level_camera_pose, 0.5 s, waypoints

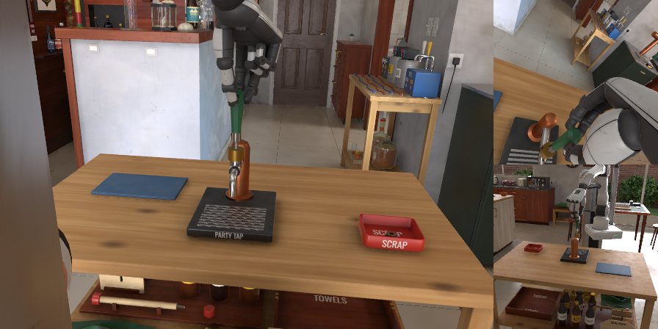R -15 154 835, -1 100 0, 46 1 89, 20, tips 20 47 176, 34 89 178, 9 87 177, -14 60 80, -31 59 72. Camera 443, 1 34 94, 100 -3 0
R496539459499600500546501589020t500500500i500500500m500500500r500500500l500500500

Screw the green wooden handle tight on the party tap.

R495538459500600500591500541005t505526491i497486496m499489495l501500500
